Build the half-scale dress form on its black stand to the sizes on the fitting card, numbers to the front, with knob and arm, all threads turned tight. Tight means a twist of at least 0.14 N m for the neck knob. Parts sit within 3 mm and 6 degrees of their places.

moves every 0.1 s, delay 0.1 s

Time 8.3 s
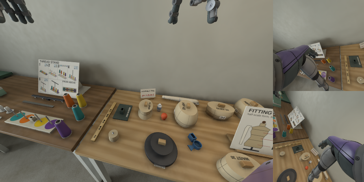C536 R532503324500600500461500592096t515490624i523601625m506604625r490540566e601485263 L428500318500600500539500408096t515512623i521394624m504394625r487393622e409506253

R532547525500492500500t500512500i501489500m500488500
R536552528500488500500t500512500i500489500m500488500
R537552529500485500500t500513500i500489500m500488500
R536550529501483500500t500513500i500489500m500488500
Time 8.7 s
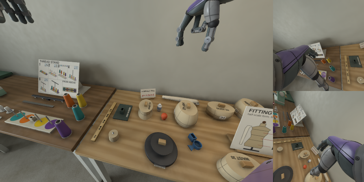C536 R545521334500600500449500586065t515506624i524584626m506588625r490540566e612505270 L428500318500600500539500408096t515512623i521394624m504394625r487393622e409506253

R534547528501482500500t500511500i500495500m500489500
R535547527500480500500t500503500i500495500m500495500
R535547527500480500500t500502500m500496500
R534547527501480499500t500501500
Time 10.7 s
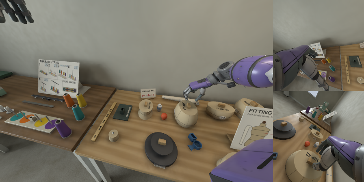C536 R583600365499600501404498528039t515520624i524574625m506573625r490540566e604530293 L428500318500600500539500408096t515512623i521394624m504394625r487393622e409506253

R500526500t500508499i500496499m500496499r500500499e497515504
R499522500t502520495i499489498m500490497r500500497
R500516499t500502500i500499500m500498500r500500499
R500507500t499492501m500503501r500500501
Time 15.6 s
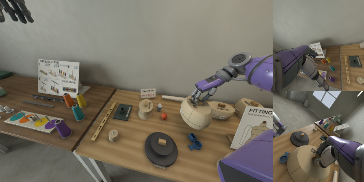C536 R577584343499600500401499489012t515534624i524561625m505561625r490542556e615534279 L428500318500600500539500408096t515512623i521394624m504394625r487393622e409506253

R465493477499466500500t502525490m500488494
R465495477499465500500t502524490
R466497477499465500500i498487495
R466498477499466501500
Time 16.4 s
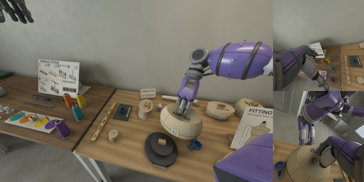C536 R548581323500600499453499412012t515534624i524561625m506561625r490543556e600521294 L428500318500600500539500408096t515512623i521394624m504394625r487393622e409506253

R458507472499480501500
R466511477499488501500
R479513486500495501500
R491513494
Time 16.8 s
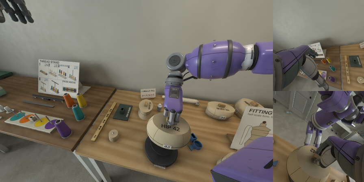C536 R532585312500600498478498403012t515534624i523561625m507561625r490543556e592518300 L428500318500600500539500408096t515512623i521394624m504394625r487393622e409506253

R499510499500500500500
R501506501t502526489m499488494
hold
hold
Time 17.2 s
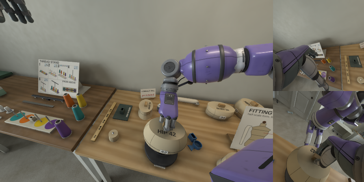C536 R531589311500600498478498402012t515534624i523561625m507561625r490543556e591518301 L428500318500600500539500408096t515512623i521394624m504394625r487393622e409506253

hold
R500500500
R500502500499501501500
R500504500
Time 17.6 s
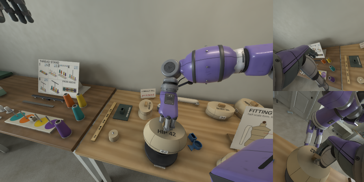C536 R531589311500600498478498402012t515534624i523561625m507561625r490543556e591519301 L428500318500600500539500408096t515512623i521394624m504394625r487393622e409506253

R500505500
R500505500
R500505500
R500505500
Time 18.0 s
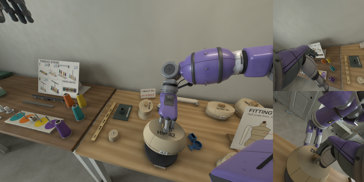C536 R531591311499600497477497403012t515534624i523561625m507561625r490543556e591520302 L428500318500600500539500408096t515512623i521394624m504394625r487393622e409506253

R500505500
R500506500
R500506500
R500505500
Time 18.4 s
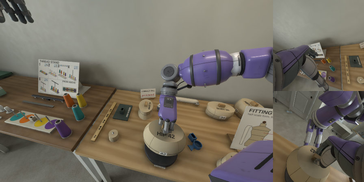C536 R531594311499600497477497403012t515534624i523561625m507561625r490543556e590520302 L428500318500600500539500408096t515512623i521394624m504394625r487393622e409506253

R500505500
R500505500
R500505500
Rt504526489m499487494
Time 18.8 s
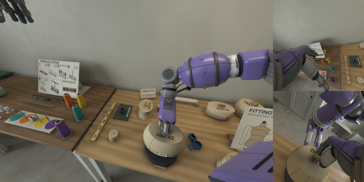C536 R531596311499600497477497403012t515534624i523561625m507561625r490543556e590521303 L428500318500600500539500408096t515512623i521394624m504394625r487393622e409506253

hold
hold
R500500500
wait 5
Li501500500r500505501
Lm501500500r500528499
Li502500500m502500500r501560477
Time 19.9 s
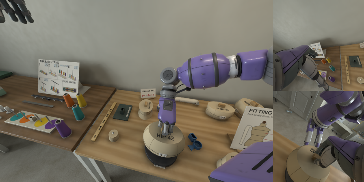C536 R531597311499600497477497403012t515534624i523561625m507561625r490543556e590521303 L428500318500600500539500408096t515512623i522394624m504394625r488397622e409506253

Lr502558452
Lr505532448
hold
Lr500501491
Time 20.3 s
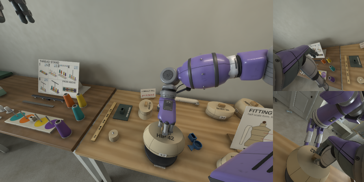C536 R531597311499600497477497403012t515534624i523561625m507561625r490543556e590521303 L428500318500600500539500408096t515512623i523394624m506394625r490460572e409506253

Lr500500497
R499500500t502517494i499492497m499492496
R499500500500501500500t500503499i500499499m500499499
Rt500499500i500501500m500501500
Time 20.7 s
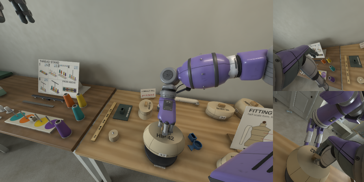C536 R531597311499600497477497403013t515533624i524561625m506562625r490543556e590521303 L428500318500600500539500408096t515512623i523394624m506394625r490460566e409506253

R500499500t500499500i500501500m500501500
R500494500t500498500i500502500m500502500
R500485500t500498500i500502500m500502500
R501476501500504500500t500493500i500507500m500507500r500499503
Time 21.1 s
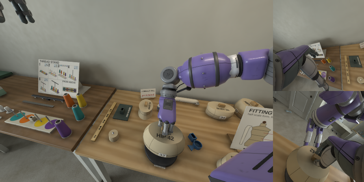C536 R531594311499600497476497403019t515530624i524564625m507564625r490543556e591520302 L428500318500600500539500408096t515512623i523394624m506394625r490460566e409506253

R506470502500514500500t500489500i500511500m500511500r500498506
R511470504500525499500i500509500m500509500r500497507
R514476506500533499500r500499506
R515483506500537500500r500500504
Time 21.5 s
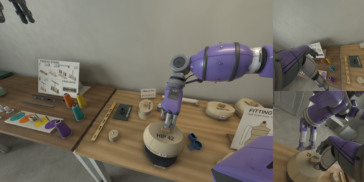C536 R535582313499600498448498415039t515520624i524574625m507574625r490540563e601520294 L428500318500600500539500408096t515512623i523394624m506394625r490460566e409506253

R516488507500538500500r500500503
R516491507500539500500
R516493506500538499500
R515494506500539499500
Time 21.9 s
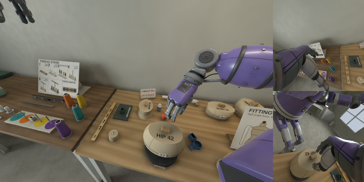C536 R541578316498600499411498455040t515519624i524574625m507575625r490540566e614532280 L428500318500600500539500408096t515512623i523394624m506394625r490460566e409506253

R515495506500538499500
R516495507500540499500
R516495507500539499500e507533474
R517494507500539499500e506527474
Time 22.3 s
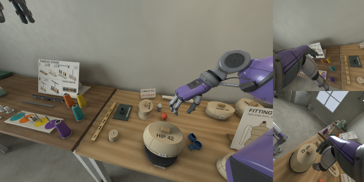C536 R548576319499600500400499509040t515519624i524574625m507575625r490540566e619548267 L428500318500600500539500408096t515512623i523394624m506394625r490460566e409506253

R518494507500538499500
R519493508500538500500
R521492510500536500500
R522490510500531500500
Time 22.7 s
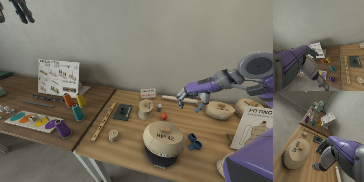C536 R556573323500600501419499559040t515519624i524574625m507575625r490540566e620556259 L428500318500600500539500408096t515512623i523394624m506394625r490460566e409506253

R519490508499520499500
R514492506499510499500
R507496504
R502499501500501500500
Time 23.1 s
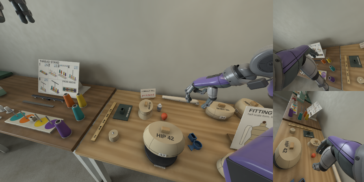C536 R562570325500600500432500573040t515519624i524574625m507575625r490540566e620556259 L428500318500600500539500408096t515512623i523394624m506394625r490460566e409506253

hold
hold
B500500498
B501501492
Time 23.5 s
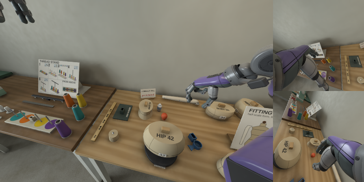C536 R562570325500600500432500574040t515519624i524574625m507575625r490540566e620556258 L428500318500600500539500408096t515512623i523394624m506394625r490460566e409506253

B503502482
B505503471
B506504460
B507505451
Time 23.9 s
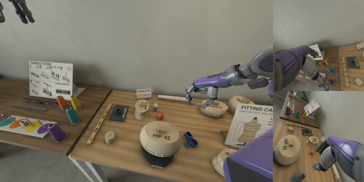C536 R562570325500600500432500573040t515519624i524574625m507575625r490540566e621556258 L428500318500600500539500408096t515512623i523394624m506394625r490460566e409506253

B509506441
B510506434
B512507427
B512507422
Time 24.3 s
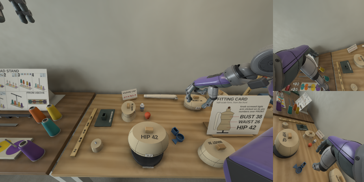C536 R562570325500600500432500573040t515519624i524574625m507575625r490540566e620556258 L428500318500600500539500408096t515512623i523394624m506394625r490460566e409506253

B513507419
B513507416
B513508415
B513508417
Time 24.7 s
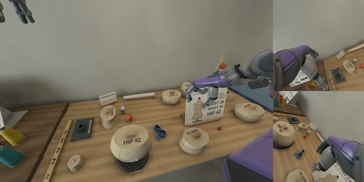C536 R562570325500600500432500573040t515519624i524574625m507575625r490540566e620556258 L428500318500600500539500408096t515512623i523394624m506394625r490460566e409506253

B513508419
B512507424
B511506429
B510506436
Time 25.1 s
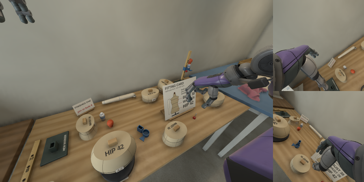C536 R562570325500600500432500573040t515519624i524574625m507575625r490540566e621556258 L428500318500600500539500408096t515512623i523394624m506394625r490460566e409506253

B509506443
R500500500 B507505452
B505503462
B504502473
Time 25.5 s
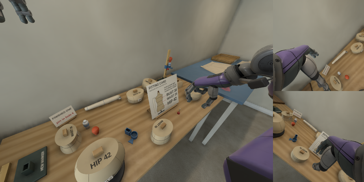C536 R562570325500600500432500573040t515519624i524574625m507575625r490540566e621556258 L428500318500600500539500408096t515512623i523394624m506394625r490460566e409506253

B502502485
hold
hold
hold
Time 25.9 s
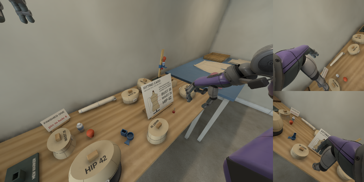C536 R562570325500600500432500573040t515519624i524574625m507575625r490540566e621556259 L428500318500600500539500408096t515512623i523394624m506394625r490460566e409506253

hold
hold
hold
hold
hold
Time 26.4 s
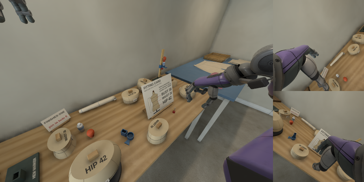C536 R562570325500600500432500573040t515519624i524574625m507575625r490540566e621556258 L428500318500600500539500408096t515512623i523394624m506394625r490460566e409506253

L497511499500501500500t500498500i500505501m500502500e491506495
L493525499500502500500t500493501i500510501m500507500e481512488
L487544498500507500500t500488501i501514501m500512500e469521478
L484556498500513500500t500486501i501512500m500512500e463527469
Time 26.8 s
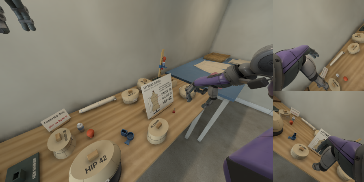C536 R562570325500600500432500573040t515519624i524574625m507575625r490540566e620556258 L425509318500600500535500406087t515505624i523405626m506401625r490460566e402511248

L482561497500518499500t500488500i500511500m500512500e465536470
L483558496500522499500t500488500i500511500m500512500e471539473
L484558497500525500500t500487500i500512500m500512500e477543475
L484553497501527500500t500488500i500510500m500512500e483542479
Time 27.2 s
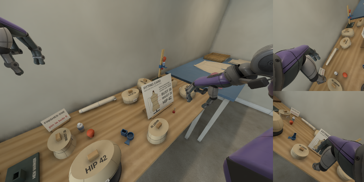C536 R562570325500600500432500573040t515519624i524574625m507575625r490540566e620556258 L418534317500600501506501400056t515489624i524420626m506417625r490460566e390526237

L484554497500528499500t500497500i500505500m500505500
L484552497500528499500t500498500i500502500m500505500
L485550498501528500500t500501500m501500500
L485552498501528500500t500491499i499506499m500505499r500500499
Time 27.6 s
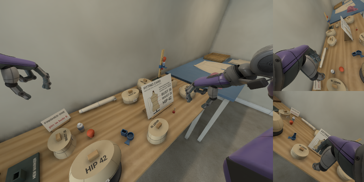C536 R562570325500600500432500573040t515519624i524574625m507575625r490540566e621556258 L412555315501600501467501406044t515484624i524425626m506424625r490460566e386541229

L484554498500528500500t500498500i500501500m500502500r500500501
L484555498500527500500t500493499i500503499m500504499r500500499
L485558497500524500500t500501500i500497500m500499500r500500501
L486559497501521500500i500498500e504521501
